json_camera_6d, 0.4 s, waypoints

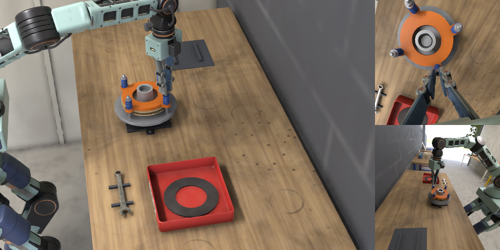R -65 -116 1863, 1 77 63, 64 -49 59, 13. Base. Camera 1231, -1 -78 -63
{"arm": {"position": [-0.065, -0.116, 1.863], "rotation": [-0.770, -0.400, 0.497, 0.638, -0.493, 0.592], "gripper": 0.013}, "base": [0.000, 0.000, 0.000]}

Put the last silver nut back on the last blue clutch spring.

{"arm": {"position": [-0.065, -0.112, 1.867], "rotation": [-0.770, -0.400, 0.497, 0.638, -0.490, 0.594], "gripper": 0.008}, "base": [0.000, 0.000, 0.000]}
